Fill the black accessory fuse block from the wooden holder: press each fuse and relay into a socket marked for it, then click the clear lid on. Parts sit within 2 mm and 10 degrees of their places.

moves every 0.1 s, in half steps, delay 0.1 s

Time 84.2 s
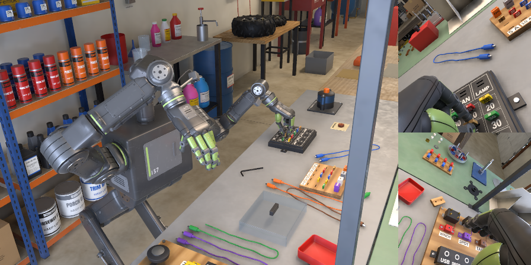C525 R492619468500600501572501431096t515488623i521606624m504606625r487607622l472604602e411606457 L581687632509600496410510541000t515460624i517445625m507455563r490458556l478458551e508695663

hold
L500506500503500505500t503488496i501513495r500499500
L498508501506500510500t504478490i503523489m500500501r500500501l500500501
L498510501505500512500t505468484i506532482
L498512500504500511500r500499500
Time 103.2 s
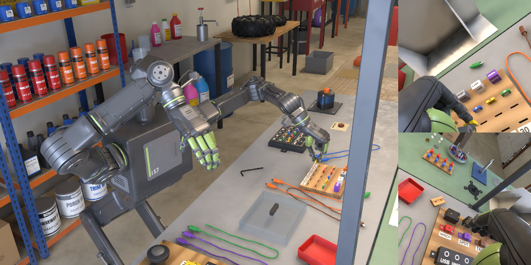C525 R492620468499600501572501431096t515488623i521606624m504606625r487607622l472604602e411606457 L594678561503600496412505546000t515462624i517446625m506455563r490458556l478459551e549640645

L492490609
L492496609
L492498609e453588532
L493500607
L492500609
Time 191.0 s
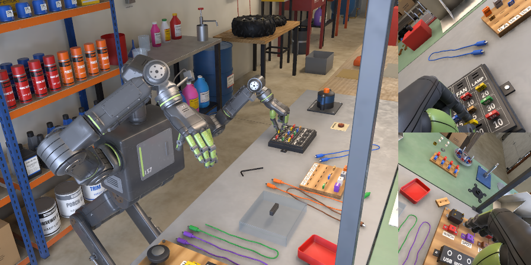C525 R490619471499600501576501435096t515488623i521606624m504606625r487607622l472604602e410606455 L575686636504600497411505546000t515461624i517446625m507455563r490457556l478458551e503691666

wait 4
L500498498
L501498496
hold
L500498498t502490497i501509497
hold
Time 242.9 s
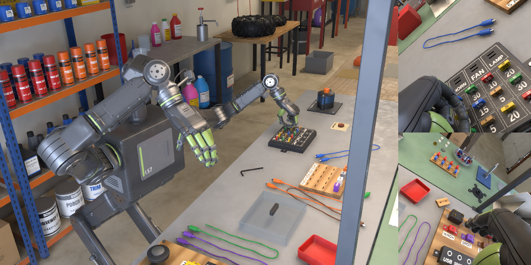C525 R491619471499600501576501435096t515488623i521606624m504606625r487607622l472604602e410605455 L587690649493600503415492552000t517461606i520449607m506456566r490458559l479459553e510680668

L503516505500500500500
L500520502501498502500m500500501
L500530502501498504500
L499538504501500506500
L497544505500500508500
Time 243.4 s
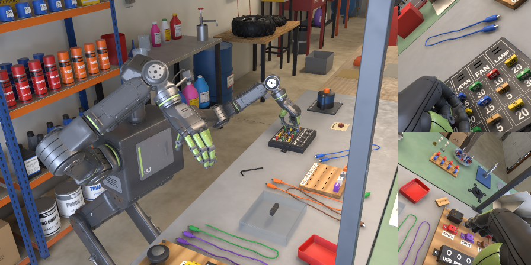C525 R490619470500600501576501435096t515488623i521606624m504606625r487607622l472604602e410605455 L588692649493600502415493552000t517462605i520450605m507456568r490458560l478459555e510681668

L497540505
Lt500496499i500501501
Lt501495499i501502501m500500498r499500498l500500498
Lt501497500i500501502m500500497r499500497l500499498
Lt500499501i499499503l500500498
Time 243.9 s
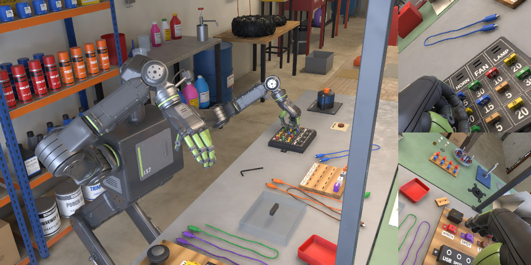C525 R490619470500600501576501435096t515488623i521606624m504606625r487607622l472604602e410605455 L588692649493600502415493552000t518462604i521451604m507456566r490458559l478459553e510681668

Li499499503m500500501r501500500l501500500
L497524505r500500502l501501501
L497498503503498503500t501497500i500501502
L504482509504498499500i500500502m500499498r500499499l500499499
L512478519502500499500t500499500i500500501m500500499r500500499l500500499
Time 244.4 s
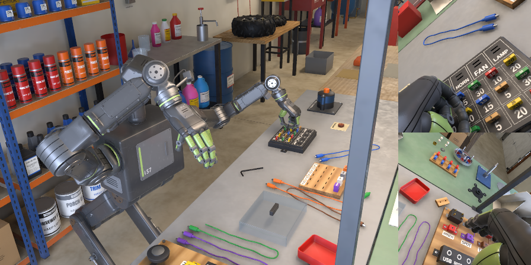C525 R491619471499600501576501435096t515488623i521606624m504606625r487607622l472604602e410605455 L588691650493600503415492551000t517461605i520450607m507456566r490458559l479459554e510681668

L516482527m500500501l501500500
L516494528r500501501l501501501
L513506524l500500502
L507516512m500500501r500500501
L501520504500500502500r500500501l500500501
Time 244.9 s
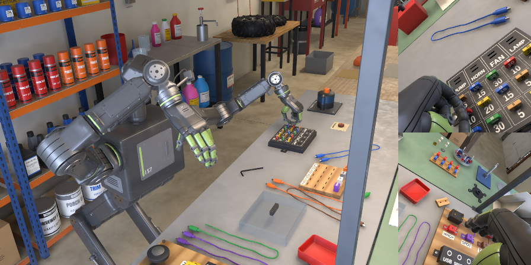C525 R490619471500600501576501435096t515488623i521606624m504606625r487607622l472604602e410605455 L592691657493600503415492552000t517462606i520450606m507456567r490459560l478460554e513678667

L498524501
L499532504501498504500
L499542506502498507500
L496544507
hold
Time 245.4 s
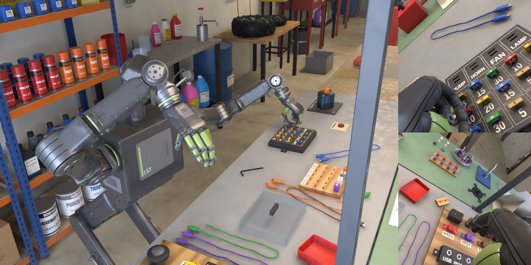C525 R490619470500600501576501435096t515488623i521606624m504606625r487607622l472604602e410605455 L592692657493600503415493552000t517463605i520451604m507456568r490459560l478460555e513678667

Lt501496499i500501501
Lt501495499i500502501m500500498r500499498l500499498
Lm500500497r500499497
L497524503t501498501i500499503l500499498
L496498499501500504500m500500499r499500500l501500500
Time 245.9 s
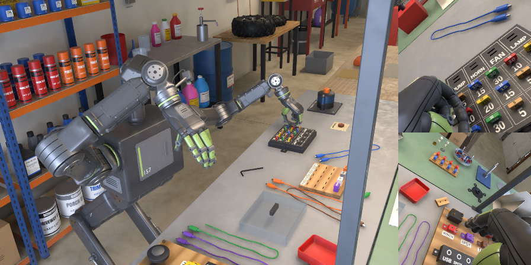C525 R490619470500600501576501435096t515488623i521606624m504606625r487607622l472604602e410605455 L592692657493600503415493551000t517462605i520451605m507456565r490458558l478459553e513678667

L498484491502500500500i500499502m500500502r500501501l501501501
L501480480r500501502e501488504
L502480467m500500502l500501501
L502486455r500500501
L505494454m500500501
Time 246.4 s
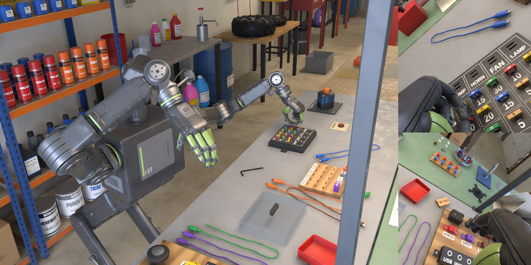C525 R490619471499600501576501435096t515488623i521606624m504606625r487607622l472604602e410606455 L593689651493600504415492551000t517462606i520449607m507456567r490459560l478460554e514676667

L504504464l501500501
L503510478
L500516492t500498499
L500518500500500502500i499501499
L499524504501500504500
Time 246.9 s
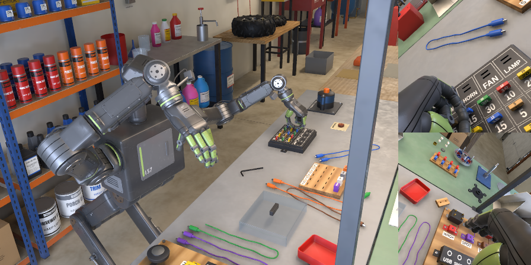C525 R490619471500600501576501435096t515488623i521606624m504606625r487607622l472604602e410605455 L594691646493600503415492552000t517462606i520450605m507456568r490459560l479460555e514677667

L499534506i500500501
L500542508502498507500
L498544510
L498538508
hold
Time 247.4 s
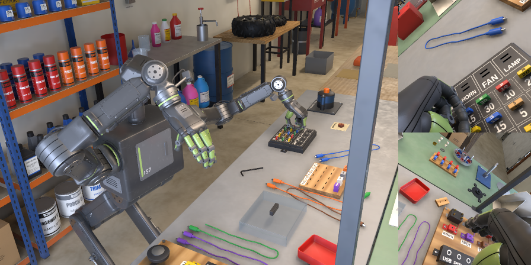C525 R490619470500600501576501435096t515488623i521606624m504606625r487607622l472604602e410605455 L594692646493600503414493551000t517462605i520451604m507456568r490459560l479460555e514677667

hold
L497510503503500505500
L495488497501502502500t500498500
L488480483
L481478469500500498500
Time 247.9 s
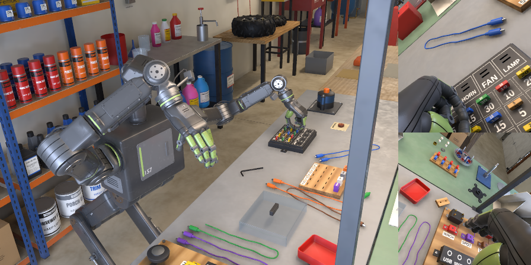C525 R491619471499600501576501435096t515488623i521606624m504606625r487607622l472604602e410606455 L593691645492600503415492552000t517462606i520449607m507456568r490459560l479460555e514677667

L476488463
L477500466
L488512481
L497518495501500502500t501498500i500501500
L500520502
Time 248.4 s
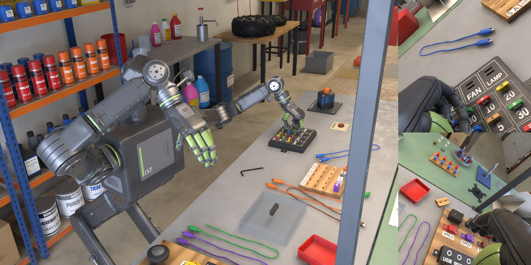C525 R490619471500600501576501435096t515488623i521606624m504606625r487607622l472604602e410605455 L589691638493600503415492552000t517462606i520450606m507456568r490459560l479460555e512680667

L499528504501500504500e491502504
L501536506
L501542506502500507500
L501540506
hold
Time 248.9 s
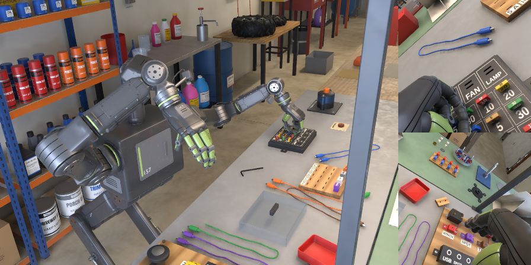C525 R489619470500600501576501435096t515488623i521606624m504606625r487607622l472604602e410605455 L590692638493600503415493552000t517462605i520451605m507456568r490459560l479460555e512679667

hold
L497512503503498505500t500499501
L495490497501500502500
L490480483i500500501
L482478471500500498500
L476488463t501498499
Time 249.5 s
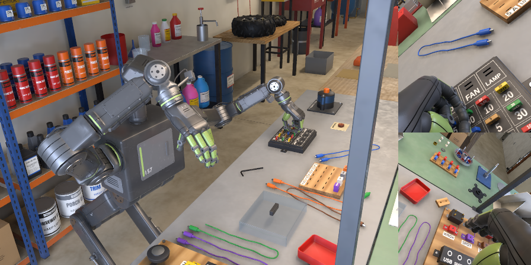C525 R491619471499600501576501435096t515488623i521606624m504606625r487607622l472604602e410605455 L589691637492600503415492552000t517462606i520450607m507456568r490459560l479460555e512679667

L477500466
L488510481
L497518495500500502500
L500520500
L499526504501500504500
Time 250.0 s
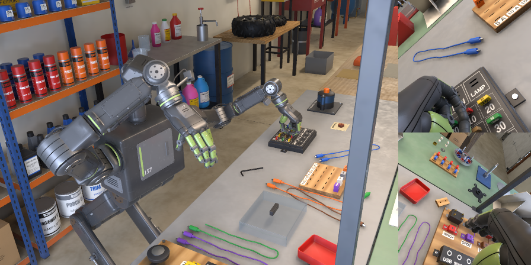C525 R490619471500600501576501435096t515488623i521606624m504606625r487607622l472604602e410605455 L585691631493600503415493552000t518462606i520451605m507456568r490459560l479460555e511681667

L499534506502500507500
L499540506
L499540506e488502505
Lt500497500i499500501r500500501
Lt500498501i499500502m500500499r500500499l500499499
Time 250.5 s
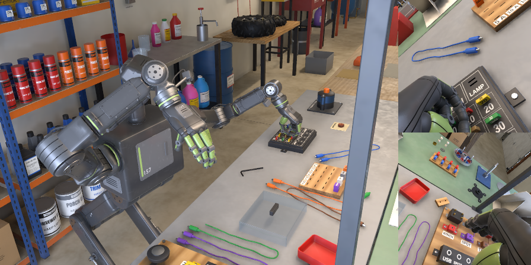C525 R490619470500600501576501435096t515488623i521606624m504606625r487607622l472604602e410606455 L585692631494600503415493552000t518462604i520451604m507456568r490459560l479460555e510681668

Lr500500499
Li500500502
Lm500500501r500500501
Ll500501501
hold
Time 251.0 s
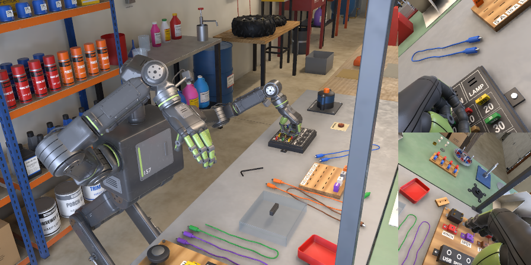C525 R490619470500600501576501435096t515488623i521606624m504606625r487607622l472604602e410605455 L585692631493600503415493552000t517462604i520450604m507456567r490459560l479459554e510681668

L499516504
L496492499501500502500t500499501
L491482487
L484480473500500498500
L479486466
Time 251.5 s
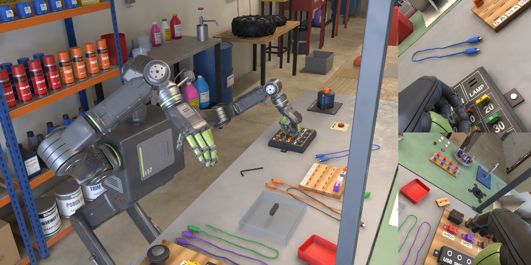C525 R491619471499600501576501435096t515488623i521606624m504606625r487607622l472604602e410605455 L584690630493600503415492552000t517462606i520449607m507456568r490459561l478460555e511680667

L478496464
L484508473t500498500
L494516490500500502500
L500520500
L501522504501500504500t501498499
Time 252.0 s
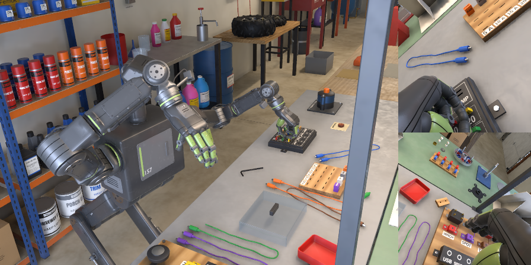C525 R490619471499600501576501435096t515488623i521606624m504606625r487607622l472604602e410605455 L580691624493600503415493552000t517462606i520450606m507456568r490459561l478460555e510682667

L501530504
L501538504
L501536504502500507500
hold
hold
